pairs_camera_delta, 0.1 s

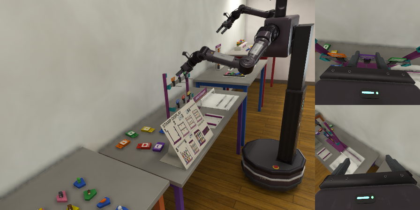R 619 -723 2078, -66 71 23, -13 -41 90, 110. L 170 -248 1643, -57 46 67, 56 -38 74, 48. Base. Camera 800, -11 -91 -39

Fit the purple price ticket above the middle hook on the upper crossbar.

R: position x=+0 y=+0 z=+0 | L: position x=+1 y=+0 z=+1 grip=-1 | base forward=+0 left=+0 turn_left=+0.0
